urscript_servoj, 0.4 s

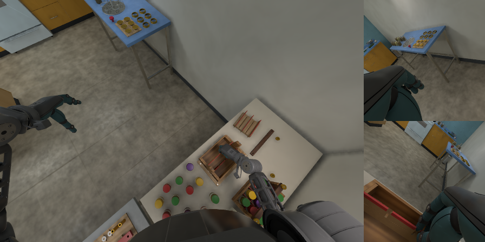R joints -48 14 9 117 47 -36 -51, 243 -288 888, 8 -2 -100, 87 49 6, 0, tips 15 40 124, 23 53 125, 6 53 125, -10 43 56. L joints 8 62 8 130 56 -89 31, 461 363 1290, 0 0 -100, -100 0 0, 96, tips 15 12 123, 21 -106 124, 4 -106 125, -13 -107 122. Torso joints 585. Base. Camera 213 -10 1721, 33 -6 -94, -18 -98 0
servoj([-0.8454, 0.2435, 0.1533, 2.0400, 0.8137, -0.6343, -0.8844]) # right
rq_move(255) # right
set_thumb([0.015, 0.040, 0.124]) # right
set_index([0.023, 0.053, 0.125]) # right
set_middle([0.006, 0.053, 0.125]) # right
set_ring([-0.010, 0.043, 0.056]) # right
servoj([0.1412, 1.0745, 0.1463, 2.2672, 0.9832, -1.5574, 0.5364]) # left
rq_move(0) # left
set_thumb([0.015, 0.012, 0.123]) # left
set_index([0.021, -0.106, 0.124]) # left
set_middle([0.004, -0.106, 0.125]) # left
set_ring([-0.013, -0.107, 0.122]) # left
set_torso([0.585])
set_base([0.000, 0.000, 0.0000])

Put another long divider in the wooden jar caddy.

servoj([-0.7941, 0.2822, 0.1170, 1.9217, 0.8986, -0.5805, -0.9350]) # right
set_thumb([0.016, 0.050, 0.121]) # right
set_index([0.022, 0.048, 0.123]) # right
set_middle([0.006, 0.048, 0.122]) # right
set_base([0.000, 0.000, 0.0002])
